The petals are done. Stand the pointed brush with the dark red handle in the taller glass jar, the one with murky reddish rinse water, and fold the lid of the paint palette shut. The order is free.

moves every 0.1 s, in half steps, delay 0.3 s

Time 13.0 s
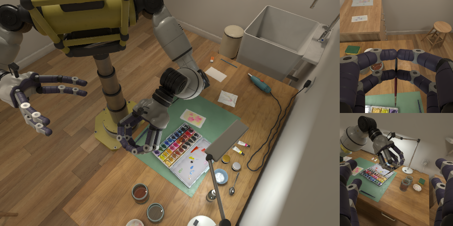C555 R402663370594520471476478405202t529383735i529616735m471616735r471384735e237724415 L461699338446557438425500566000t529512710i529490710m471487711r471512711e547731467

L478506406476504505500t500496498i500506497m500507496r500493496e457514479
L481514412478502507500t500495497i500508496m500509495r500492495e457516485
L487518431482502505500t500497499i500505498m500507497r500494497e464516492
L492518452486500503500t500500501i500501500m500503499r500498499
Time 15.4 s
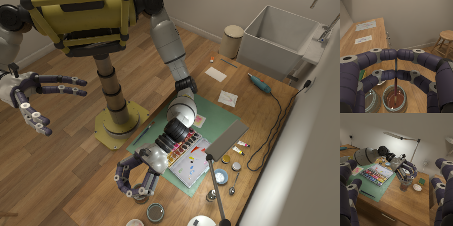C555 R402663370594520472476479405202t529383735i529616735m471616735r471384735e237724415 L457726304436534431431514571000t529512710i529490710m471487711r471512711e531744468

Lt500495497i500508496m500508495r500491495
L500500500t500497499i500505498m500506497r500493497
Lt500500501i500500501m500502499r500497499
Lt500501501i500499501
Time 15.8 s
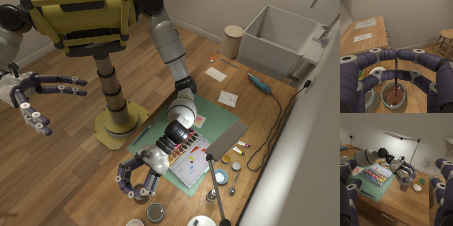C555 R402663370594520472476479405202t529383735i529616735m471616735r471384735e237724415 L458730305436534431431514571000t529513709i529490709m471487710r471513710e531746470

hold
hold
hold
hold
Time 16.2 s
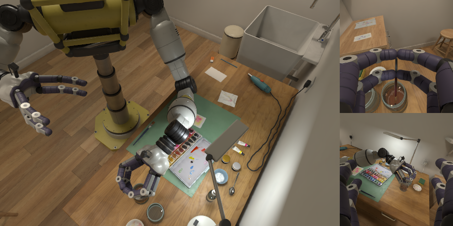C555 R402663370594520472476479405202t529383735i529616735m471616735r471384735e237724416 L458730305436535431431514571000t529513710i529490710m471487711r471513710e531745470

Lt500499500i500502500
hold
hold
Lt500499499i500501499
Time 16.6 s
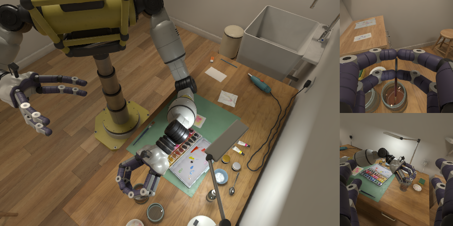C555 R402663370594520472476479405202t529383735i529616735m471616735r471384735e237724416 L458730305436535431431514571000t529513710i529489710m471487711r471513710e531745470

hold
hold
R513508495501502501500t500508500i500492500m500492500r500508500 Lt500500501i500500501m500501500r500498500
R527516492503504503500t500512500i500488500m500488500r500512500 Lt500508510i500490510m500492509r500508509
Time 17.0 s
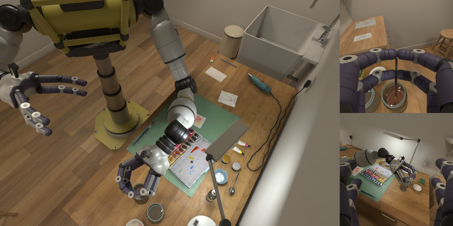C555 R402663370594520472476479405202t529383735i529616735m471616735r471384735e237724416 L458730305436535431431514571000t529513711i529490710m471487711r471513710e531745470

R545524487503504503500t500511500i500489500m500489500r500511500 Lt500525521i500478516m500477518r500523518
R553528481504506504500t500508499i500489499m500489499r500511499 L501500501t500534521i500463522m500471519r500530519
R561536478506508505500t500506500i500489500m500489500r500511500 L505496507m500475513r500526513
R564538478506508505500t500505500i500489500m500489500r500511500 L512490511m500483507r500517507
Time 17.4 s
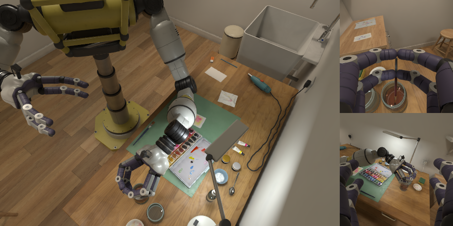C555 R404665369593521471475479405192t529391735i529609735m471609735r471391735e240725414 L458730304436535431431514571001t529515713i529488713m471486713r471513712e531745470

R564536480506508505500t500506500i500488500m500488500r500512500 L519476520t500508503r500509504
R566538479506510505500t500507500i500489500m500489500r500511500 L527464527t500502500
R564538480506510505500t500508500i500489500m500489500r500511500 L534454534t500500499
R563536479506508505500t500509500i500488500m500488500r500512500 L539446541501500501500e535490516
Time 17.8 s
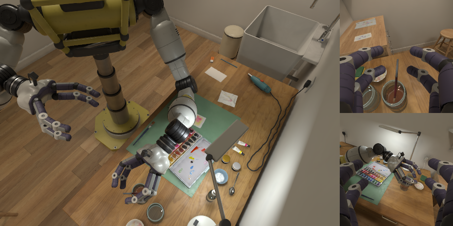C555 R417672364591525467471482406169t529401735i529595735m471595735r471405735e253729408 L459729306436535431431514571070t529548735i529452734m471455733r471545732e532745470

R564536478506508505500t500509500i500488500m500488500r500512500 L550446546504498501500e538490524
R566540476506510505500t500509500i500488500m500488500r500512500 L560458553507494504500e544492532
R564538478506510505500t500509500i500488500m500488500r500512500 L576478556509492505500e549496548
R564538478506508505500t500510500i500488500m500488500r500512500 L583496560512490505500e549502559
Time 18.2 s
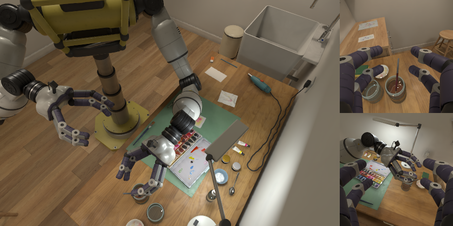C555 R430680359588530464467485407145t529410735i529581735m471581735r471419735e268732404 L466719313437535431430514570072t529549734i529451734m471451734r471549735e539744474

R564536478506508505500t500510500i500488500m500488500r500512500 L586508560513488507500e547502565
R564538480506510505500t500510500i500488500m500488500r500512500 L585514559513488507500e545502566
R564540478506510505500t500510500i500488500m500488500r500512500 L589518560513488507500e545500569
R564540478506510505500t500511500i500488497m500488497r500512497 L590522559513488507500e541498568
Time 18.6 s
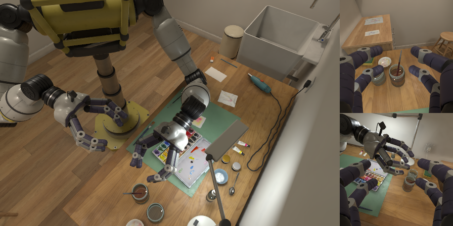C555 R444689354585535460462488408119t529422735i529566735m471566735r471434735e284735401 L481714325441538428425508566072t529549734i529451734m471451734r471549735e549743484

R563538476506510505500t500512500i500488489m500488489r500512489 L589524557514488505500e540496569
R563538479504508504500t500512500i500489484m500489484r500511484 L586524557514488505500e538492568
R561540478504508504500t500512500i500488480m500488480r500512480 L587524556513488507500e535490568
R561540478506510505500t500512492i500489486m500489486r500511486 L589528557514486505500e534490569
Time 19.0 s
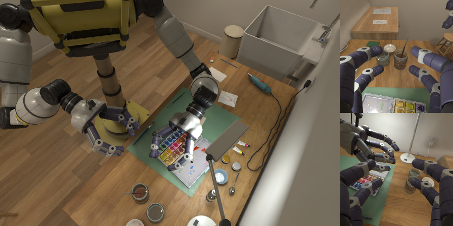C555 R458698349581541457457491410091t529435735i529552734m471552734r471448734e299736400 L500718338447542426418498558072t529549734i529451734m471451734r471549735e558744500

R564538478506510505500t500512484i500490492m500489492r500510492 L587530556514486505500e531488567
R564540478506510505500t500511480i500491498m500491498r500509498 L587530556514486505500e528486567
R564542478504508504500t500512484i500494500r500506500 L590532556514486505500e528486567
R563542479504508504500t500510491i500495500m500495500r500505500 L589534554514488505500e525484564
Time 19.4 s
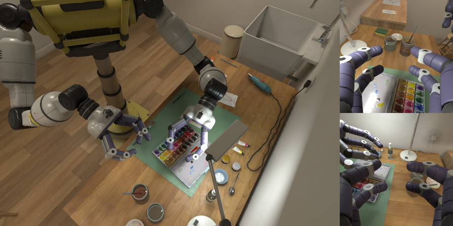C555 R471706344576546455452493412059t529451733i529535713m471535713r471465713e312736400 L519723350452546425413489549072t529549734i529451734m471451734r471549735e566743515

R561544478504510504500t500508496i500497500r500503500 L587536553514486505500e522484561
R561540478504510504500t500507499 L586534552514486505500e519484559
R561540478506510505500t500502499i500499499m500499499r500501499 L584538550513486504500e516486556
R563542476506508505500t500504498i500495497m500495497r500505497e557472498 L586542549514486505500e514486553
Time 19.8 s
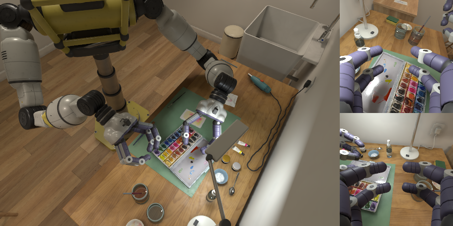C555 R485715340572551453448495415034t529467712i529527711m471526711r471473711e326734401 L538730362458551425410481538072t529549734i529451734m471451734r471549735e571740530

R561542478504508504500t500501499i500498499m500498499r500502499e539452479 L580548543514486505500e508488545
R559544478504510504500t500504499i500494498m500494498r500506498e531436466 L571550535513486504500e506492538
R559544478504508504500t500501501i500500501m500500501r500500501e534430466 L551546525510490501500e504496525
R559546478507506504500t500504499i500496499m500496499r500504499e538428470 L535538516507492501500
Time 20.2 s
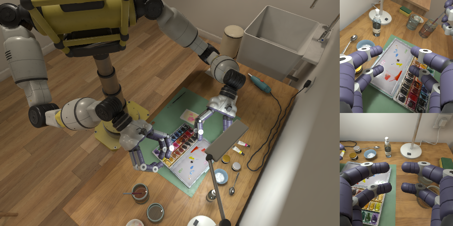C555 R499724335567556451443497418026t529473710i529524710m471524710r471476710e340730402 L556738373463557426407473527072t529549734i529451734m471451734r471549735e574738542

R557544476507506504500t500500501i500504502m500504502r500496502e544424476 L516520506
R554546477507506504500t500500501e549424482 L504506501
R553548478507506504500e555428491
R550550478507506504500e559430498 L500500500501498499500
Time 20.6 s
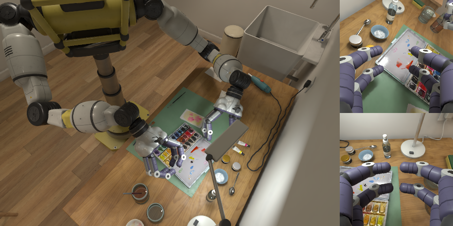C555 R512734330562560449437498422019t529476710i529521709m471520709r471479709e349716396 L569748379466560428407469518072t529549734i529451734m471451734r471549735e574737548

R546550480507506504500e561434505 L500500500
R540548480504506504500e563442512 L500498500500500500500
R529540483504504504500e553466519
R519530488504504501500
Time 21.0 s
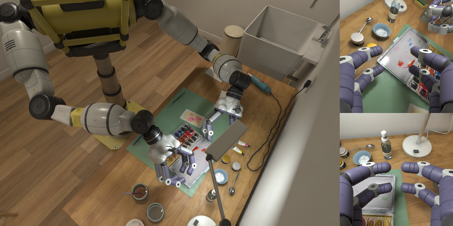C555 R523745325556565449433499426023t529476710i529524710m471524710r471476710e361700394 L569749379467561428406469516072t529549734i529451735m471451734r471549735e574737549

R508514494503502500500 L500500500
R501504499
R499500499
hold
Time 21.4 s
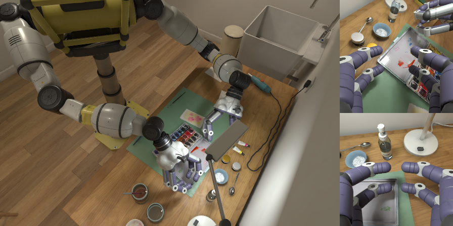C555 R530755321552568449430500429023t529476710i529524710m471524710r471476710e373692398 L569749379467562428406469516072t529549734i529451735m471451734r471549735e575737549

R500502500
R500510500
R499522499
R499532499
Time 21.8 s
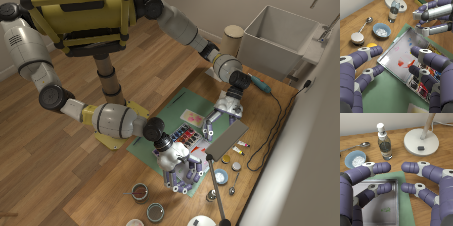C555 R531755321552568449430500429023t529476710i529524710m471524710r471476710e374692399 L569749379467561428406469516072t529549734i529451735m471451734r471549735e574737549

R499534499
R500530500
R501524501
R501520501
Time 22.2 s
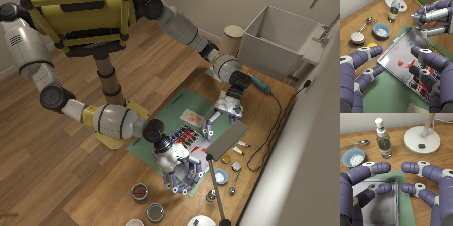C555 R530759321552568449430500429023t529476710i529524710m471524710r471476710e374694399 L569749379467561428406469516072t529549734i529451735m471451734r471549735e574737549

R500514500
hold
hold
hold
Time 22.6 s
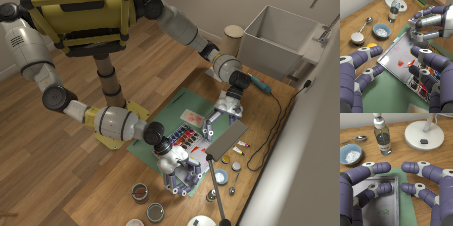C555 R531765321553568449430500429023t529476710i529524710m471524710r471476710e375696401 L569749379467561428406469516072t529549734i529451735m471451734r471549735e574737549

Rt500506500i500495500m500495500r500505500
hold
Ri500495500r500505500
Rt500503500i500495500m500495500r500505500
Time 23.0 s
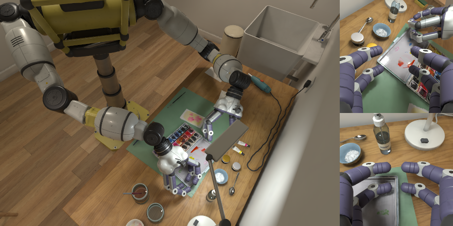C555 R531766321553568449430500429023t529476710i529524710m471524710r471476710e375697401 L569749379467561428406469516072t529549734i529451735m471451734r471549735e574737549

Rt500503500i500495500m500495500r500505500
Rt500503500i500495500m500495500r500505500
Rt500504500i500495500m500495500r500505500
Rt500504500i500495500m500495500r500505500
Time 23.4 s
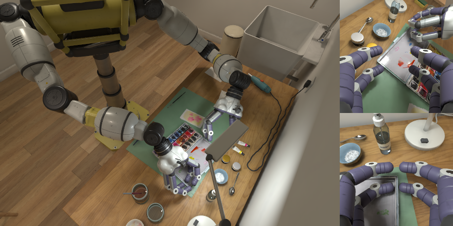C555 R530766321552568449430500429011t529482710i529519710m471519710r471482710e375697401 L569749379467561428406469516072t529549734i529451735m471451734r471549735e574737549

Rt500504500i500495500m500495500r500501500
Rt500504500m500500499
R500500500t500500499i500499499m500498498r500503498
R500496500499500499500t500500499i500498498m500497498r500505498
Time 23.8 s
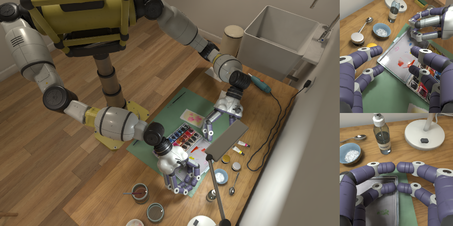C555 R530766321552568449430500429000t529486711i529512711m471514711r471486711e375697401 L569749379467561428406469516072t529549734i529451735m471451734r471549735e574737549

R499488501496500496500
R497478503494500495500e475488480
R495470506491500492500e466484472
R490462507490500491500e458494472
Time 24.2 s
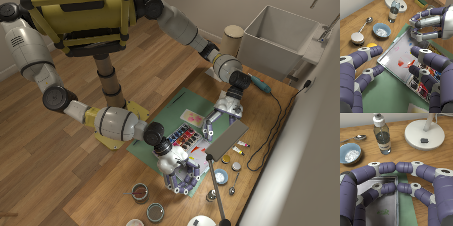C555 R530765321553568449430500429000t529487710i529511710m471513711r471486711e375697401 L569749379467561428406469516072t529549734i529451735m471451734r471549735e574737549

R488460510491498489500 L499500499
R488460510490498488500
R486462512490500488500
R485464516490500488500
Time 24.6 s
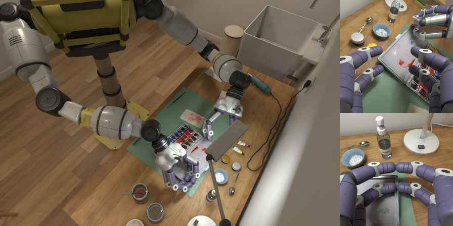C555 R529759322556561444430499429000t529487710i529510710m471514711r471487711e368695396 L569749379467561428406469516072t529549734i529451735m471451734r471549735e574737549

R486470515491498489500e467506483 L497502494
R491480510493498493500e477482481 L491502486
R496488504496500496500e489472485 L482504475
R499494501 L476504467
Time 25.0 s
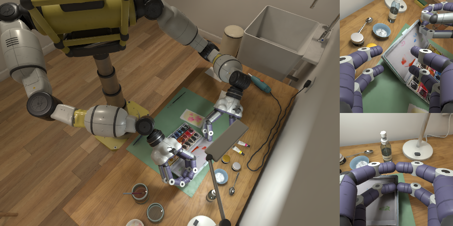C555 R526750325561551440430500429000t529487710i529510710m471514711r471487712e358699392 L569749379467561428406469516072t529549734i529451735m471451734r471549735e574737549

L476502467
L479502473
L487500482
hold
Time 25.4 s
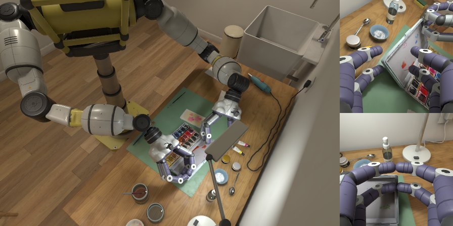C555 R525747326563546438430500429000t529487710i529510710m471514711r471487712e355696389 L566750374467561428406469516072t529549734i529451735m471451734r471549735e574738544

L499500499
hold
hold
Rt500499499i500501499m500498498r500501498 L499498501
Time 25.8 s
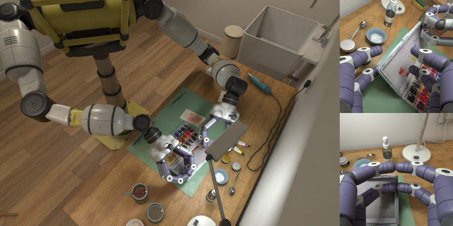C555 R525747326563546438430500429000t529487710i529510710m471514711r471487712e355695389 L563750370467562428406469516072t529549734i529451735m471451734r471549735e573738540

Rt500490502i500510500m500508499r500492499
Rt500481502i500521501m500518499r500482499 L499496501
R499498501t500480500i500523501m500521500r500479500
R494494503t500487499 L499496501
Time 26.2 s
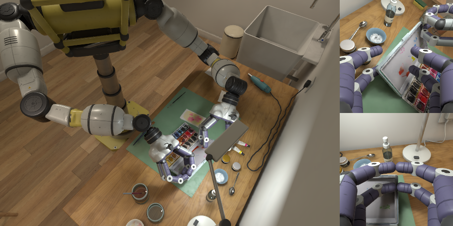C555 R525747326563547438430500429000t529487710i529511710m471514711r471487711e355695389 L563750370467561428406469516072t529549734i529451735m471451734r471549735e573738540

R492484506 L497496503
R483470506 L495488506500502497500
R470456503 L489480509498504496500
R454446491501498501500 L482468516497510492500m500501501
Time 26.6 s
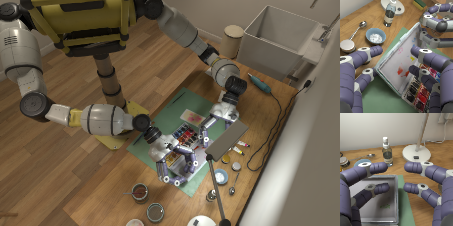C555 R525746326563547438430500429041t529466711i529533711m471533710r471467710e355695389 L562749370467561428406469516072t529549734i529451735m471450734r471549735e573738540

R442444474504494504500 L474460525495516487500e515484511
R434452453506488508500 L467456532494520483500e515482516
R428462436507482510500 L458458540492524479500m500502500e517480523
R426470427510478509500 L451462547491528478500e517478532
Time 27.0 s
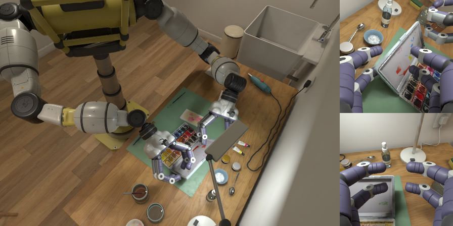C555 R518737327563546438430500428045t529465711i529535711m471535710r471465711e347691384 L560745373467561428406473520072t529549734i529451735m471450735r471549735e575737542

R430480428512478511500 L448470553491528478500m500502499e513480536
R444482437509482511500 L449480556489530476500e509484541
R460484458507488507500 L449488559489532476500e505488542
R479492478506494505500 L454502556489530479500
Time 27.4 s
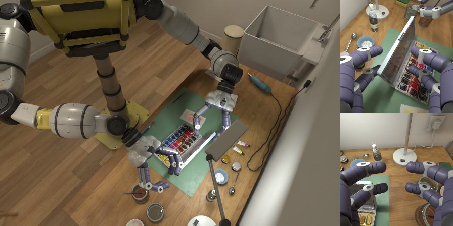C555 R504730316567552447439499421045t529465711i529535711m471535710r471465711e331679376 L552736381465562430407489536072t529549734i529451735m471450735r471549735e578733547

L461516546489530479500m500499500
L467538527489530479500
L472554510491530481500
L469560507491528481500
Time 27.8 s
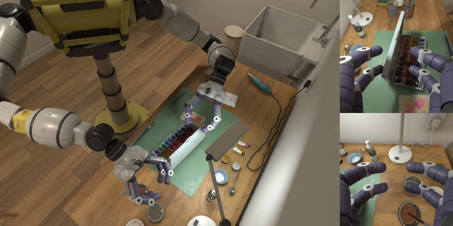C555 R495727306569558457447500415045t529465711i529535711m471535710r471465711e324669373 L541733393463563432417510555072t529549734i529451735m471452734r471549735e579730558

L465560511491526481500
R499500501 L463554517492520485500e481518521
L464548518494514489500
L467534521495510493500
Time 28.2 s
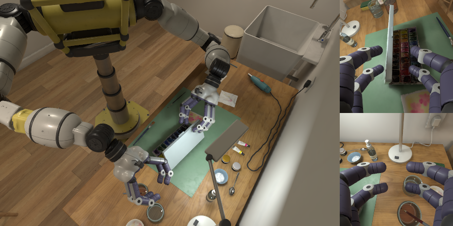C555 R495727306568559457447500415045t529465711i529535711m471535710r471465711e324668373 L533743397459564435434528570072t529549734i529451735m471451734r471549735e577731562

L468520523
L471510522503498503500
L471508522506492508500
L471502522509486514500
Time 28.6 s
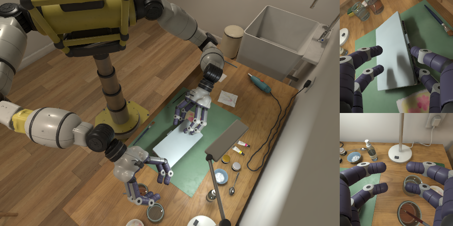C555 R495727306568559457447500415045t529465711i529535711m471535710r471465711e324668373 L526754401457564436446538575072t529549734i529451735m471451734r471550735e573735567

L471500522513482518500
L471496522517480523500
L475496521517478523500e479520508
L478500518515480522500e478522507
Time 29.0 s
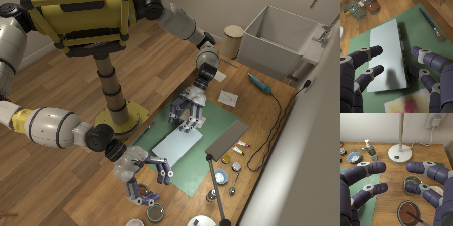C555 R495727306569559457447500415045t529465711i529535711m471535710r471465711e324668373 L519755406457564436440533573072t529549734i529451735m471451734r471550735e570737572

L484504512513484518500
L492512503509490514500
L496520499506492508500
L499520499505494507500
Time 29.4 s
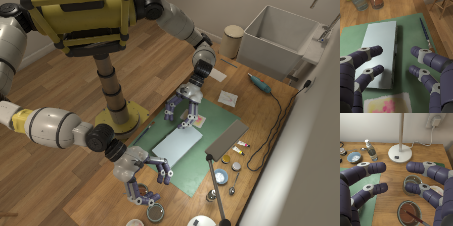C555 R495727306569559457447500415045t529465711i529535711m471535710r471465711e324668373 L514755411457564436424514564072t529549734i529451735m471451734r471550735e565741574

L500520497
L501518499504500504500
L500518500504500504500
hold
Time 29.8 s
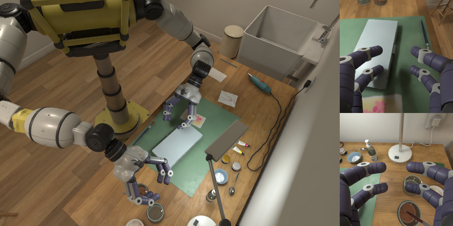C555 R495727306568559457447500415045t529465711i529535711m471535710r471465711e324668373 L513757411458564436419505559072t529549734i529451735m471451734r471550735e563743575

Lm500498502
hold
hold
Lm500497503
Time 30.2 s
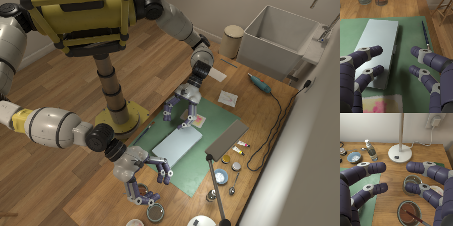C555 R495727306568559457447500415045t529465711i529535711m471535710r471465711e324668373 L513757411458564435419506558072t529549734i529451735m471452733r471550735e563744575

R503502497
hold
hold
Lm500496502
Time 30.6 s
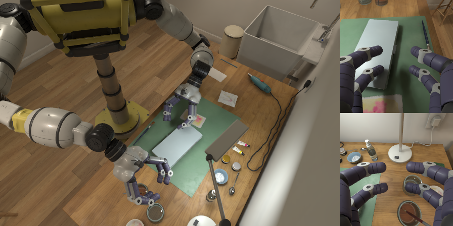C555 R495727306568559457447500415045t529465711i529535711m471535710r471465711e324668373 L513757411458564435419506558072t529549734i529451735m471452734r471550735e563744575

hold
L499514499t500509500i500491500m500486502r500508500
L499506499m500484502
L500490500t500507500m500482501
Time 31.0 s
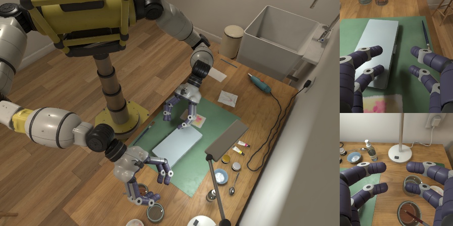C555 R495727306568559457447500415045t529465711i529535711m471535710r471465711e324668374 L513757411458564435419506558072t529549734i529451735m471452734r471550735e563743575

L501468499m500484501
L501444499m500496499e520488475
L499428499m500505499
R500500500 L499422499m500508499
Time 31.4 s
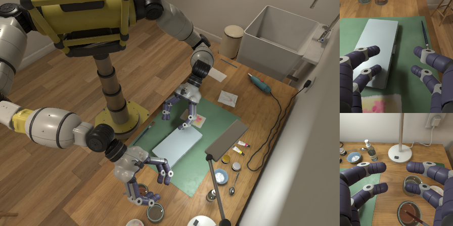C555 R495727306568559457447500415045t529465711i529535711m471535710r471465711e324669374 L513756411458564436419504558089t529557734i529443734m471440736r471557735e563743574

L501416499
L500424500
L499442499e523482472
L500466500
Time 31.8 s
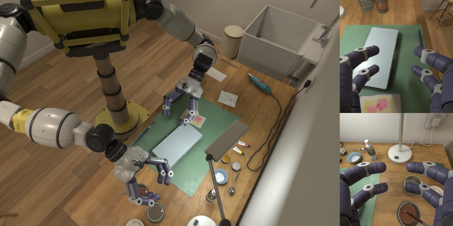C555 R495727306568559457447500415045t529465711i529535711m471535710r471465711e324668374 L513742411457564437419503558089t529558734i529443734m471439735r471557735e569739568

L501486499
L500498500
hold
R500500500
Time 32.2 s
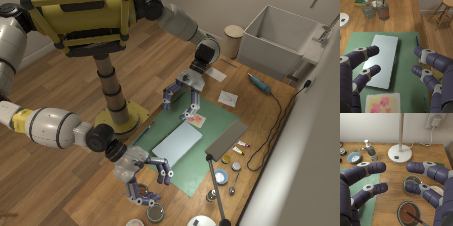C555 R495727306568559457447500415045t529465711i529535711m471535710r471465711e324668374 L513729411457565437419503558089t529558734i529443734m471441735r471557735e575734563

hold
hold
hold
hold
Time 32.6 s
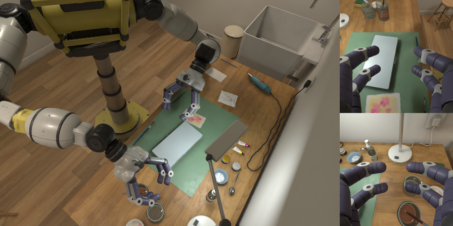C555 R495727306568559457447500415045t529465711i529535711m471535710r471465711e324668373 L513729411457564437419503558089t529558734i529443734m471441735r471557735e575734563

hold
hold
hold
hold
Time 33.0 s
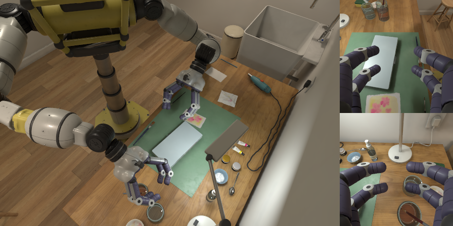C555 R495727306568559457447500415045t529465711i529535711m471535710r471465711e324668373 L513729411457564437419503559089t529558734i529443734m471441735r471557735e575734563

hold
hold
hold
hold
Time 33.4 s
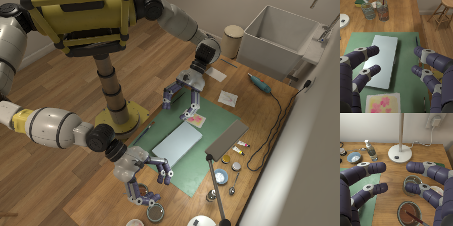C555 R495727306568559457447500415045t529465711i529535711m471535710r471465711e324668373 L513729411457564437419503559089t529558734i529443734m471441735r471557735e575734563

hold
hold
hold
hold
